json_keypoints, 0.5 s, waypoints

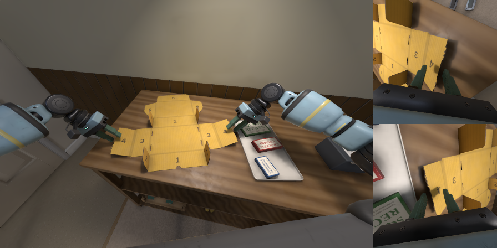R 566 -275 47, 0 52 -85, 0 85 52, 41. L 576 266 48, -1 -53 -85, 1 85 -53, 40. Base. Head -7 46. Camera 198 -9 481, 69 -8 -72, -12 -99 0
{"right": {"points": [566.0, -337.5, 149.2, 566.5, -300.7, 31.0, 566.3, -249.1, 62.6]}, "left": {"points": [576.5, 329.3, 149.6, 575.8, 291.6, 31.7, 575.2, 240.5, 63.4]}, "base": [0.0, 0.0, 0.000], "head": [-0.119, 0.800]}

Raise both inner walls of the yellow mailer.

{"right": {"points": [566.1, -313.3, 119.5, 566.7, -246.9, 18.1, 566.5, -221.1, 40.8]}, "left": {"points": [576.1, 305.0, 121.1, 575.0, 238.7, 19.7, 574.7, 212.9, 42.4]}, "base": [0.1, 0.0, 0.000]}
